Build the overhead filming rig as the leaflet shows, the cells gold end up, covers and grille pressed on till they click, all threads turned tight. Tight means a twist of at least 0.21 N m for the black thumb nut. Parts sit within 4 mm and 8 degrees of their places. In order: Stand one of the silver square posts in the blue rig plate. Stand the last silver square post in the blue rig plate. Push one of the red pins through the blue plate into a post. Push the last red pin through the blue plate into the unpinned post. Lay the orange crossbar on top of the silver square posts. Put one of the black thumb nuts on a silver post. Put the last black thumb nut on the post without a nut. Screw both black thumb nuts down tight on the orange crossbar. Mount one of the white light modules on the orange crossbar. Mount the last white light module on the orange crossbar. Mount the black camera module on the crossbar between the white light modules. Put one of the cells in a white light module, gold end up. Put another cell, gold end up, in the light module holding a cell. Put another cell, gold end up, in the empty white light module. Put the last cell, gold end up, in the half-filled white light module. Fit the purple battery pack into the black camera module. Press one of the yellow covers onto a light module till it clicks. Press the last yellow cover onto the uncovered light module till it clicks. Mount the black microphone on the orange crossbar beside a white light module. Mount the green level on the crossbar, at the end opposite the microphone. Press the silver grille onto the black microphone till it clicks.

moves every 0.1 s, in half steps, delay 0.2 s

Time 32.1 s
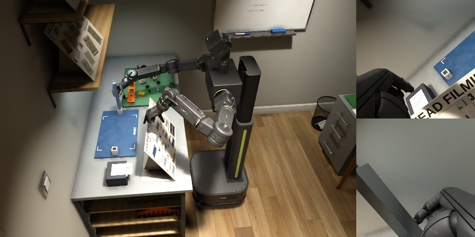C544 R396803626504522403400501496007t514525604i513553605m506538553r491536547l482535543e489790687 L465764521500600500600500508060t513511603i513412604m505463562r491466555l482467551e545744479

hold
hold
R502496502
Rt500512497
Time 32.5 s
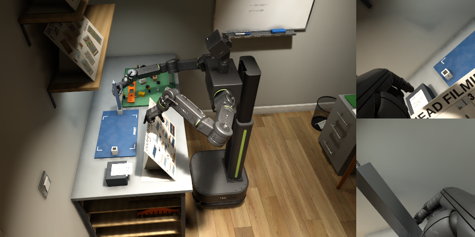C544 R396802626505522403400501496007t514525604i513553605m506538553r491536547l482535543e489789688 L465764521500600500600500508060t513511603i513412604m505463562r491466555l482467551e545744479

hold
hold
hold
R502500502
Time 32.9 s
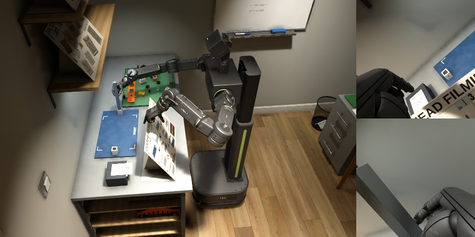C544 R396802626504522403400501496008t513525604i513553605m506538553r491536547l482535543e489789688 L465764521500600500600500508060t513511603i513412604m505463562r491466555l482467551e545744479

R502504502
R502506502
R502506500
R502506500
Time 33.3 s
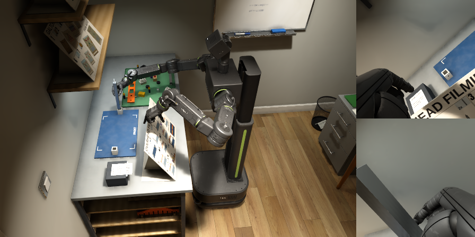C544 R395803626504522403400501496007t513525604i513553605m506538553r491536547l482535543e489789688 L465764521500600500600500508060t513511603i513412604m505463562r491466555l482467551e545744479

hold
R504504502
R504506502500502502500
hold
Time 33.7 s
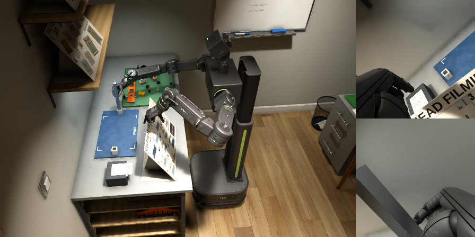C544 R395803626505522403400501496007t513525604i513553605m506538553r491536547l482535543e489790687 L465764521500600500600500508060t513511603i513412604m505463562r491466555l482467551e545744479

hold
R502504500500500500500
R500502500
hold
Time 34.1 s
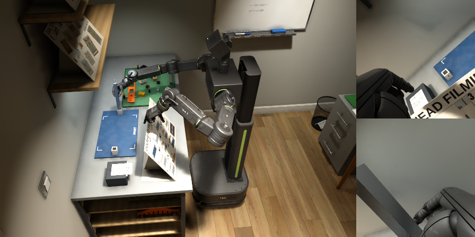C544 R396804626504522402400500496008t514525604i514553605m506538553r491536547l482535543e490791687 L465764521500600500600500508060t513511603i513412604m505463562r491466555l482467551e545744479

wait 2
R502500502
R502498502
R502494502
R502490500
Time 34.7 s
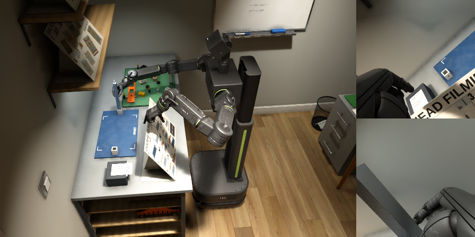C544 R395804626504522402400500496008t514525604i514553605m506538553r491536547l482535543e489791687 L465764521500600500600500508060t513511603i513412604m505463562r491466555l482467551e545744479

R504488500
R504488500
hold
hold
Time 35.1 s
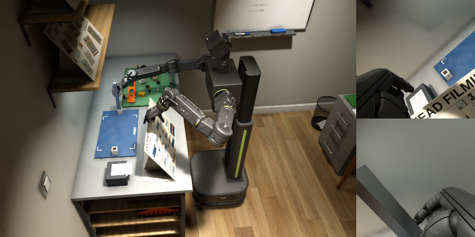C544 R395803626504522403400500496007t513525604i513553605m506538553r491536547l482535543e489790687 L465764521500600500600500508060t513511603i513412604m505463562r491466555l482467551e545744479

hold
hold
Rt502513496
hold
hold
